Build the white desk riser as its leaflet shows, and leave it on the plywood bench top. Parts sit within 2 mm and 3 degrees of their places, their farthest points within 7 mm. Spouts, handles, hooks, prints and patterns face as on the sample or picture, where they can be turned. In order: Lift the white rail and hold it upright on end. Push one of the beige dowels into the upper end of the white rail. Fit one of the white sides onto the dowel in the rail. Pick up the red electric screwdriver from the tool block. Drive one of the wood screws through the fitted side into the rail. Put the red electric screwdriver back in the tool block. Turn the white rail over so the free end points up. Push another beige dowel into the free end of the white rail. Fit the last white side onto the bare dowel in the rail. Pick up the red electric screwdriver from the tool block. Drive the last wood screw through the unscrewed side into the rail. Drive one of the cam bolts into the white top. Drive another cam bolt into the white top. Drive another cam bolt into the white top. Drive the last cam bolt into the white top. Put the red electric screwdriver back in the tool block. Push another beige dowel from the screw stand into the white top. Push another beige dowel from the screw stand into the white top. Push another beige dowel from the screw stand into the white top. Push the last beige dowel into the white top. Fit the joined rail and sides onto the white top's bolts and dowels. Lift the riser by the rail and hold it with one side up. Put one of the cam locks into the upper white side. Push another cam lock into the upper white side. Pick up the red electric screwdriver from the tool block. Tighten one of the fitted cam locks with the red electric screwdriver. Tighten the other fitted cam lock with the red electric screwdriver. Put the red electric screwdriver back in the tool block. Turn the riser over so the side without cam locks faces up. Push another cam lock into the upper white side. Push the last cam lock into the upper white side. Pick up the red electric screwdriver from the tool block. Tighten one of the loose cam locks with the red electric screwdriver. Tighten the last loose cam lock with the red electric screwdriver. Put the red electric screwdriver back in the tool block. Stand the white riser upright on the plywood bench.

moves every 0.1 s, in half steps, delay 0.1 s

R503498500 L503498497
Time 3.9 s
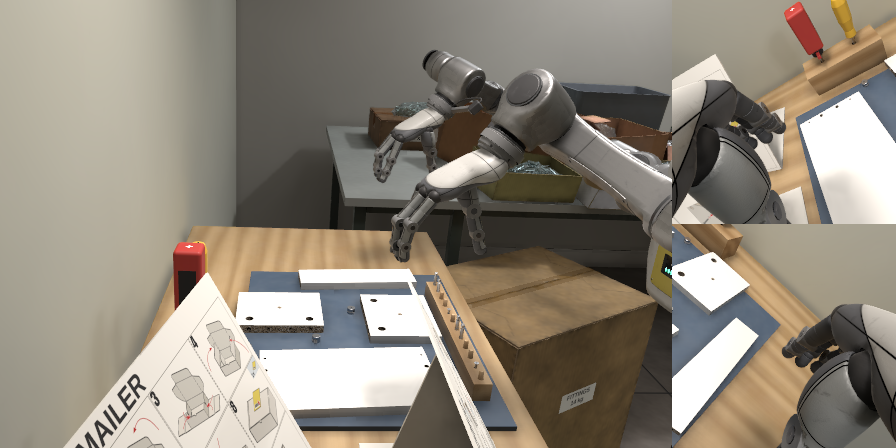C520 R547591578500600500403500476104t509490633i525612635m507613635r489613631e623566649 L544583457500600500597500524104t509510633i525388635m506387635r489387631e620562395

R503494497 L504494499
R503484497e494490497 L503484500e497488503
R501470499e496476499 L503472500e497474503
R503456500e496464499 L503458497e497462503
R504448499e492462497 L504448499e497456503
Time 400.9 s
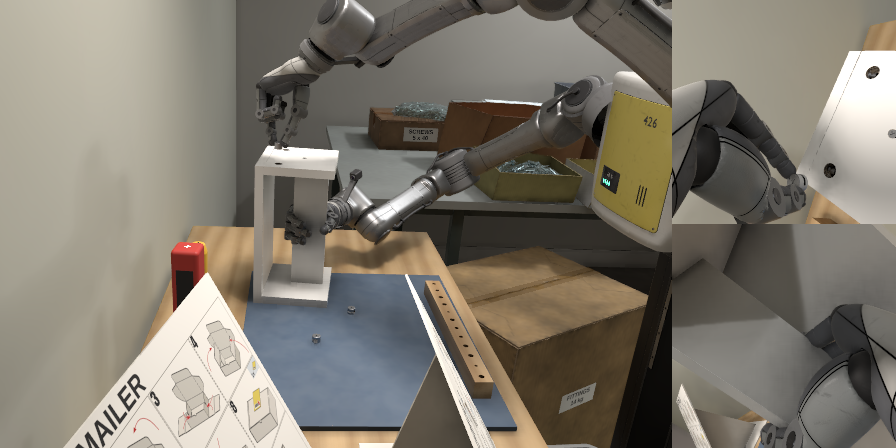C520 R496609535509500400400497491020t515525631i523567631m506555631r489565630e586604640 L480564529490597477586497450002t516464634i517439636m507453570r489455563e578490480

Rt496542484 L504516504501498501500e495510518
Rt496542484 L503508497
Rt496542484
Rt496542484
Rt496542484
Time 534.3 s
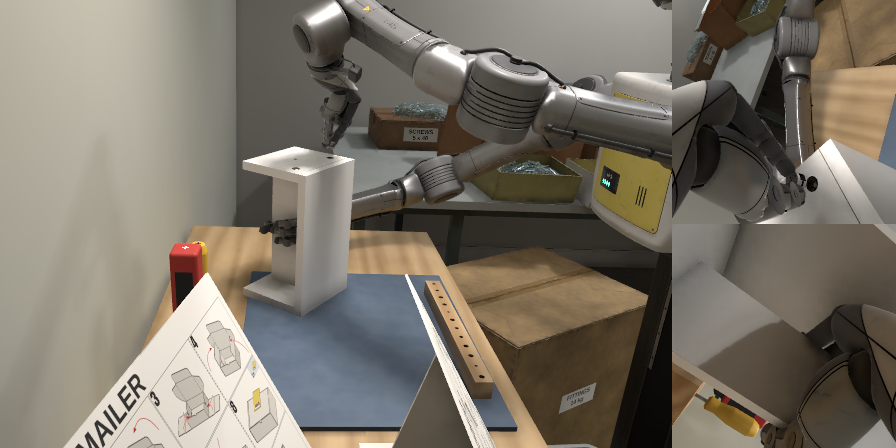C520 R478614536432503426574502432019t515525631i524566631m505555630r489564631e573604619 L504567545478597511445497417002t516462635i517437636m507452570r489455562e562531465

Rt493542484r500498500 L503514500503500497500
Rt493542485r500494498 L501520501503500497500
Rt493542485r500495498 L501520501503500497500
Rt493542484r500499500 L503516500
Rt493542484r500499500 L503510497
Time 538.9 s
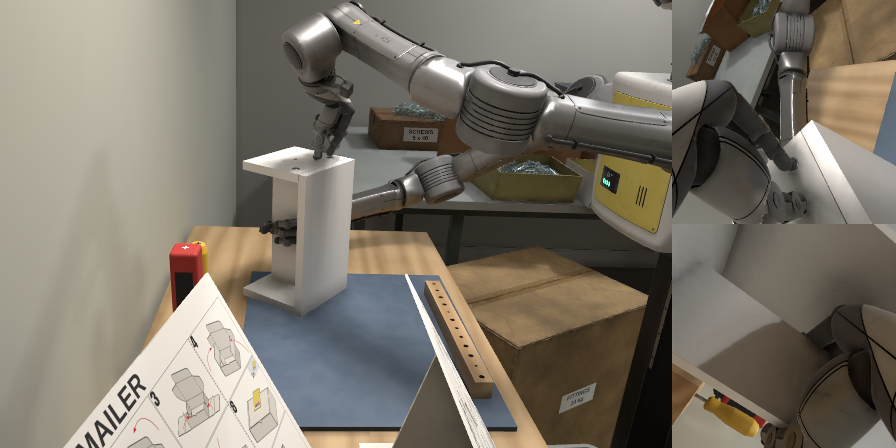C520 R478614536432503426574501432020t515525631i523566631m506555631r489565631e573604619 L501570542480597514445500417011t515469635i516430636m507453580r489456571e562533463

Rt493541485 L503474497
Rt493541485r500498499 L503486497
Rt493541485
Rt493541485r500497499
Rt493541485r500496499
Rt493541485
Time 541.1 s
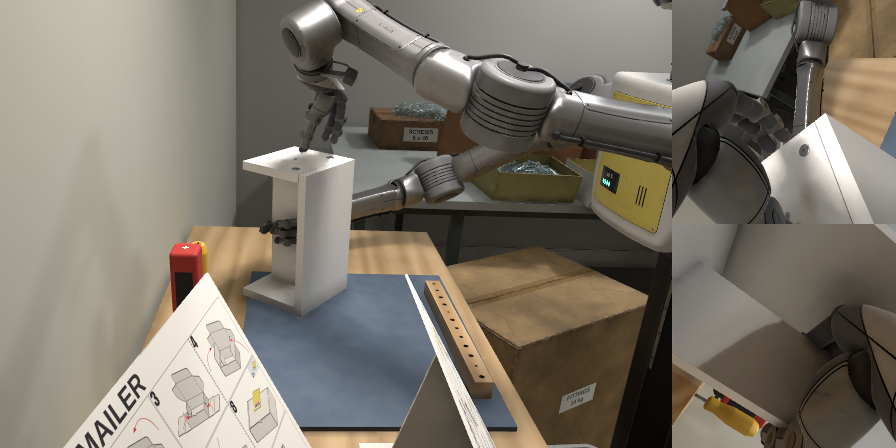C520 R478614536432503426574501432020t515525631i523566631m507555631r489564630e573604619 L497566534480597511463504407072t512493634i526403635m507405635r489456571e563532456

Rt493541485r500498500 L471498447503462494500t501497500i500505500m500504500e509496461
Rt493541485r500501500 L471498447506462494500t500498500i500502500m500501500e508496462
Rt493541485 L471500447504460493500t500493500i500504500m500504500r500500497e508500465
Rt493541485r500497499 L471498447503460494500t500499500i500502500m500501500r500500501
Rt493541485r500495499 L471498447503462494500t500501500r500500501
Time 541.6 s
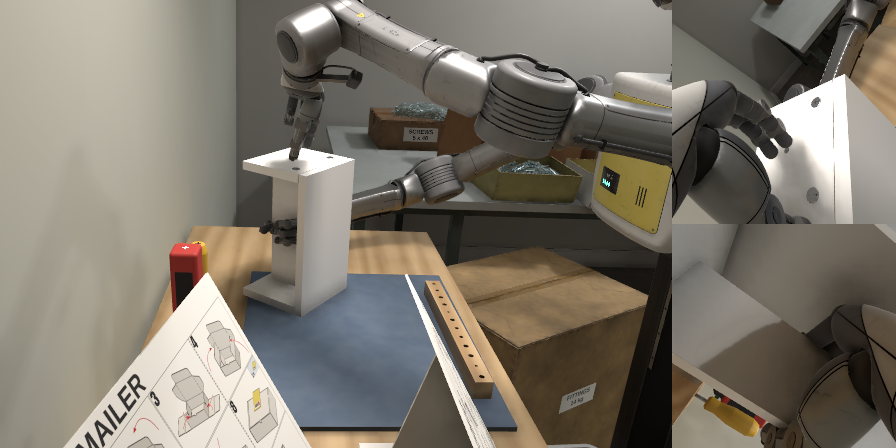C520 R478614536432503426574501432020t515525631i523566631m507555631r489565630e573604619 L488566521483598508498508400061t513486634i525409635m507410635r489456570e566531445

Rt493541485 L471498447504462496500
Rt493541485r500497499 L471498450504462496500
Rt493541485r500499500 L470498449503462494500
Rt493541485 L471498450504462493500
Rt493541485r500498500 L473498449503460494500e509490483
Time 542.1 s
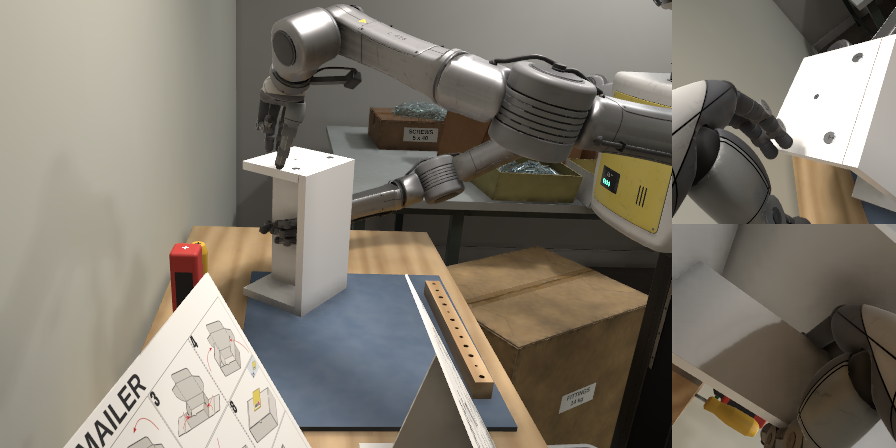C520 R478614536432503426574501432020t515525631i523566631m507555631r489564630e573604619 L481566509486599506529510405064t512489634i525409635m507409635r489456571e568530438

Rt493541485 L473502449504460496500e505490485
Rt493541485 L471504450504462496500e506494489
Rt493541485r500498500 L471512450503462494500
Rt493541485 L473518451503462494500
Rt493541485r500499500 L474522453503462494500
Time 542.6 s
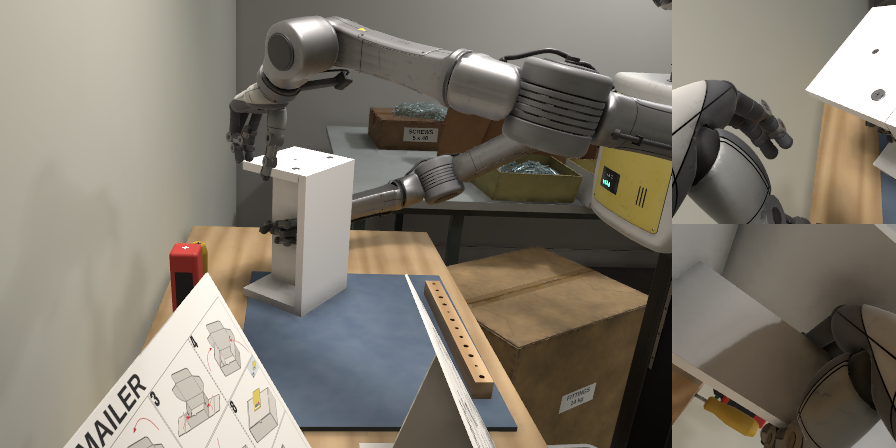C520 R478614536432503426574501432020t515525631i523566631m507555631r489565631e573604619 L472568495490599505563510423064t512489634i525409635m507409635r489456571e570528433

Rt493541485 L475526454503460494500
Rt493541485 L475524454503460494500
Rt493541485r500498499 L474524453503462494500
Rt493541485m499493497 L474526453503462494500
Rt493541485r500497499 L474526453503460494500
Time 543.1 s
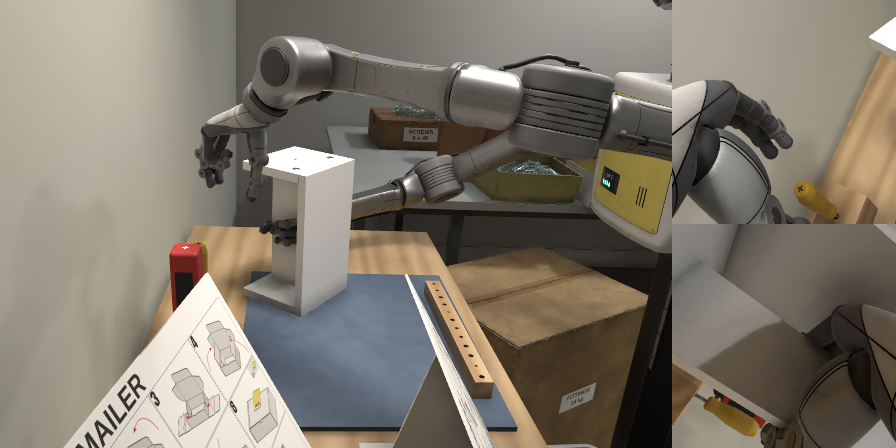C520 R478614536432503426574501432020t515525631i523566631m507555631r489565631e573604619 L465575483495600506586507450064t512489634i525409635m507409635r489456571e571530432

Rt493541485r500496499 L474524456503460494500e494504517
Rt493541485 L475524454501462496500
Rt493541485m499492496r500497499 L475524454501462496500
Rt493541485r500498500 L475526454503462494500
Rt493541485 L474526456503462494500
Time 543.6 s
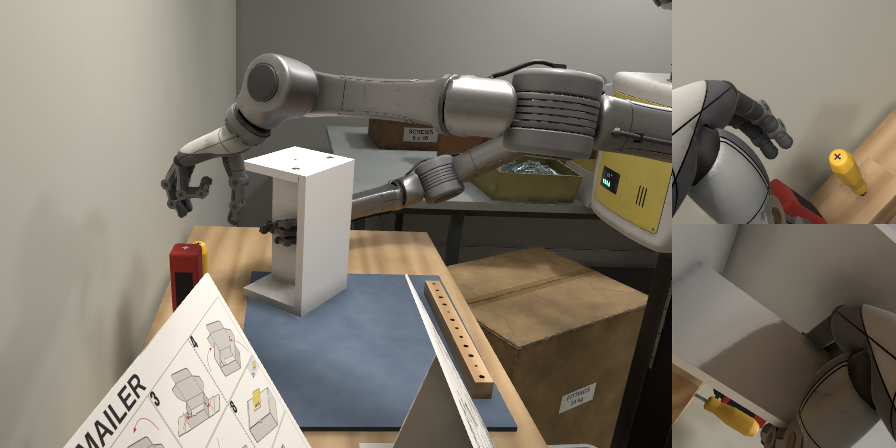C520 R478614536432503426574501432019t515525631i523566631m506554630r489564630e573604619 L459581472498600507598504480064t512489634i525409635m507409635r489456571e569530434

Rt493541485m500492497 L477524459501464496500
Rt493541485r500499500 L484518469503472497500
Rt493541485 L491510479501482499500
Rt493541485 L497504489
Rt493541485
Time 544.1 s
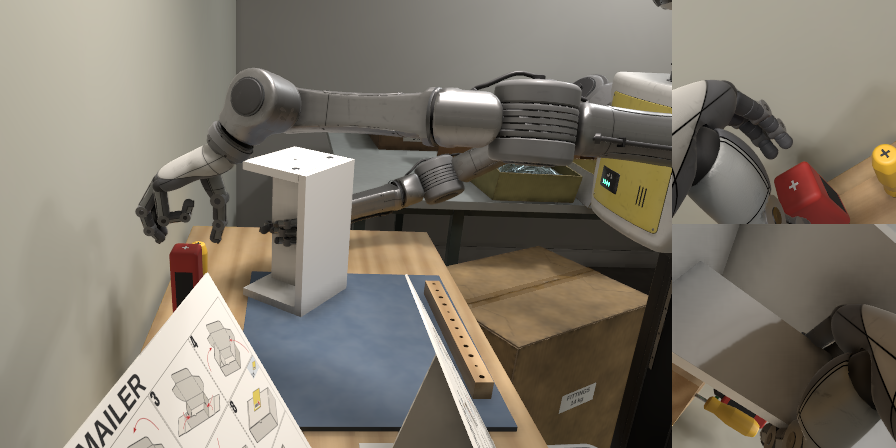C520 R478614536432503426574502432019t515525631i523566631m506554630r489565631e573604619 L453586463500600509600500505064t512489634i525409635m507409635r489456571e567534440

Rt493541485
Rt493541485
Rt493541485
Rt493541485r500498499
Rt493541485 L504498501
Rt493541485r500497499 L506498503
Rt494541485r500496499
Rt494541485
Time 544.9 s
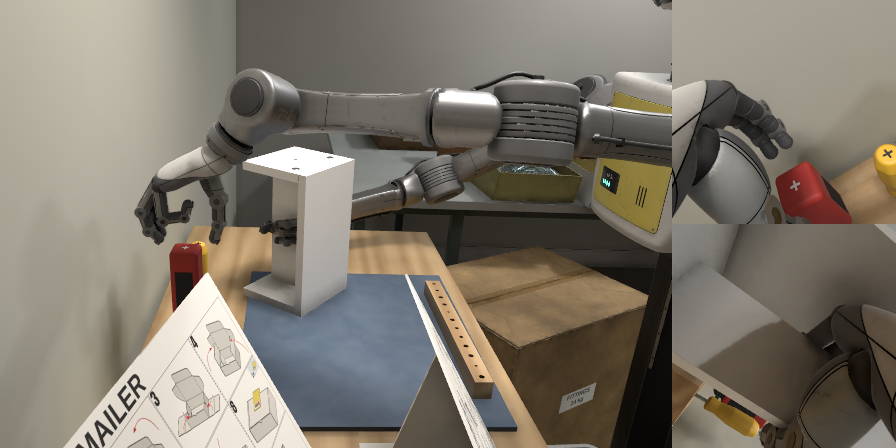C520 R478614536432503426574502432019t515525631i523566631m506554630r489564630e573604619 L453586464499600509600500505064t512489634i525409635m507409635r489456571e567534440

Rt494541485r500498499
Rt494541485r500499500
Rt494541485r500498500 L504504499
Rt494541485r500497499 L501514499501500499500
Rt494541485r500498499 L500530497501502499500
Rt494541485 L501550499501502499500
Rt494541485r500498500 L503566497
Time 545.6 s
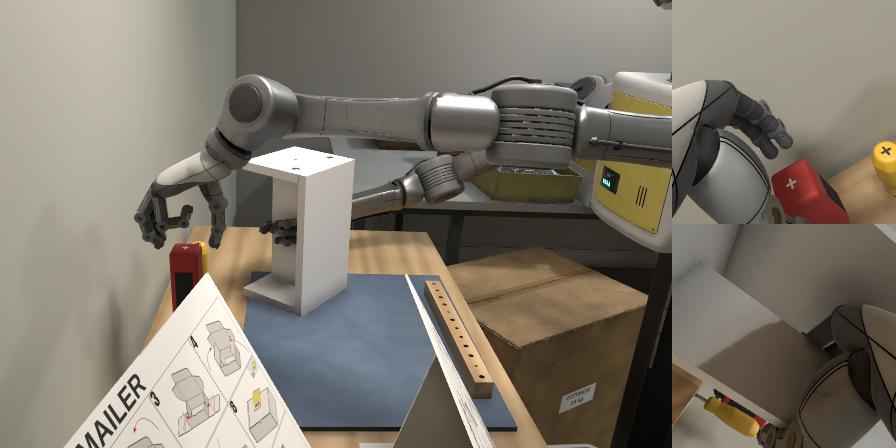C520 R478614536432503426574502432019t515525631i523566631m506554630r489563630e573604619 L453591464500600510600499504064t512489634i525409635m507409635r489456571e566538441

Rt494541485 L504572499e494540514
Rt494541485 L504570499
Rt494541485 L504562499
Rt494541485r500498500 L504550499
Rt493541485 L504530499501500501500
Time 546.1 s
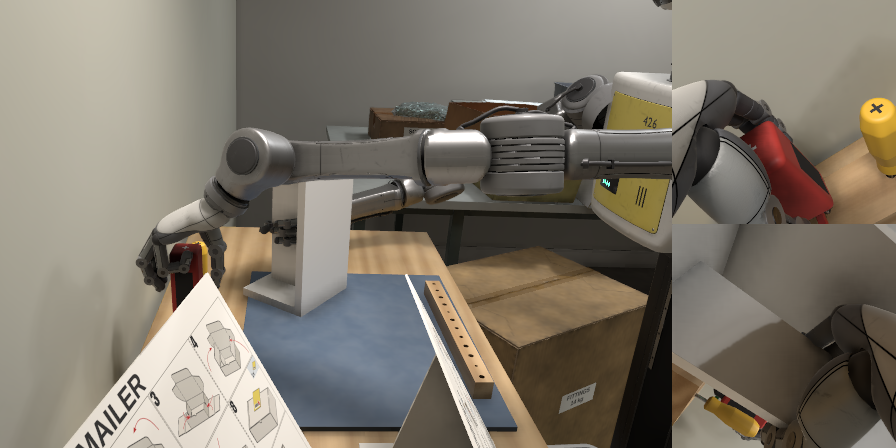C520 R478614536432503426574502432019t515525631i523566631m506554630r489564630e573604619 L453607463501600510600499504064t512489634i525409635m507409635r489456571e565546442

Rt493541485r500499500 L506514500
Rt493541485r500499500
Rt493541485m500493497
Rt493541485 Lt500499500i500502500m500501500
Rt493541485 Lt501495500i500505500m500505500
Rt493541485 Li500505500
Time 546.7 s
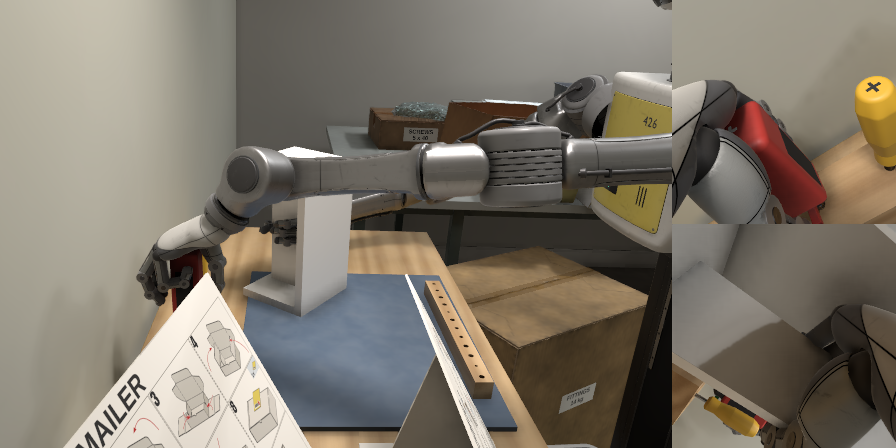C520 R478614536432503426574502432020t515525631i523566631m506555630r489565631e573604619 L453611463500599510600499504060t512487634i525411635m507411635r489456571e565548442

Rt493541485 Lt501495500i500505500m500505500
Rt493541485r500498499 Lt501496500i500505500m500505500
Rt493541485 Lt501496500i500505500m500505500
Rt493541485r500497499 Lt501497500i500505500m500505500
Rt493541485r500496499 Lt501497500i500505500m500505500
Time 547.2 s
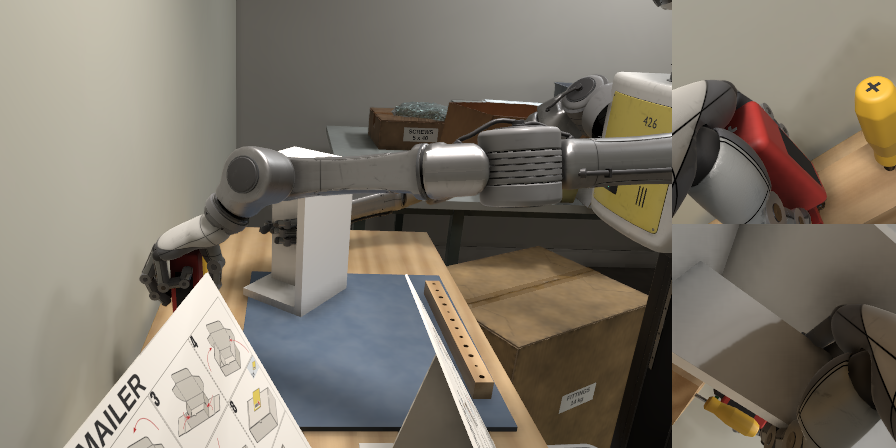C520 R478614536432503426574501432020t515525631i523566631m506555630r489564630e573604619 L453611463500599510600499504045t513481634i525419635m507419635r489456571e565548442

Rt493541485 Lt501496500i500505500m500505500
Rt494541485r500498499 Li500505500m500505500
Rt494541485r500499500 Lt500501500i500501500m500501500
Rt494541485r500498500 L506500500t501484497i499508498m500508497r500500499
Rt494541485r500497499 Lt503465489i498517495m499516493r500500497
Rt494541485r500497499 Lt506453480i497524492m499524490
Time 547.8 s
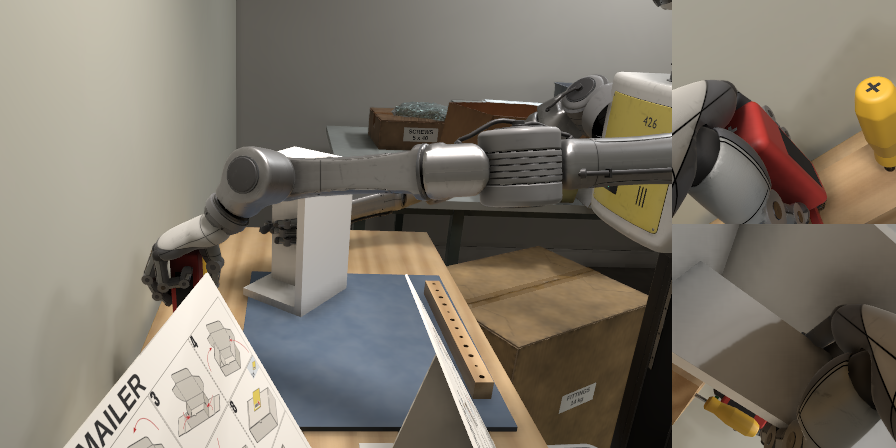C520 R478614536432503426574502432020t515525631i523566631m506555630r489564630e573604619 L452611463500599510600500504037t514476634i525423635m507423635r489456570e565549442

Rt494541485 Lt505454480r500500497
Rt494541485 Lt505454480i498526492m499525490r500500497
Rt494541485i499486496 Lt505454480r500500497
Rt494541485 Lt505454480r500499497
Rt494541485 Lt505454480r500499497
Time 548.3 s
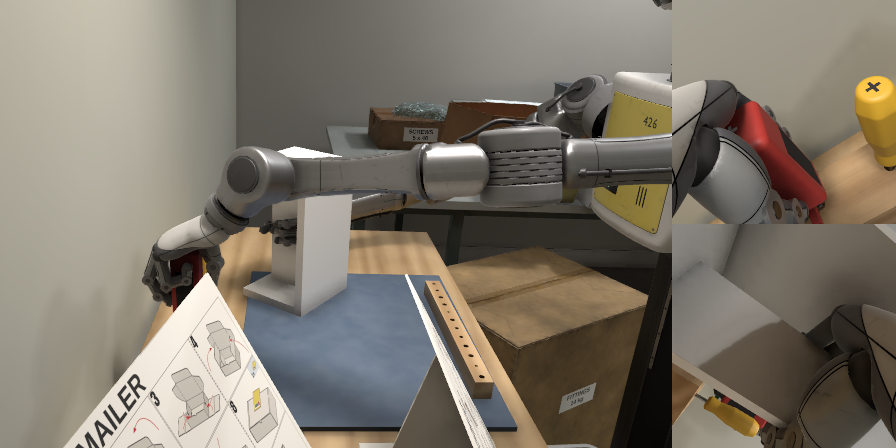C520 R478614536432503426574502432019t515525631i523566631m506555630r489563630e573604619 L453611463500599510600499504035t514475634i526424635m506424635r489456565e565549442

Rt494541485 Lt505454480r500499497
Rt494541485 L506492500t505453480r500499497
Rt494541485 L506482500t505453480
Rt494541485 L503464500t505454479r500499498
Rt493541485 L504444499t505453479r500499499
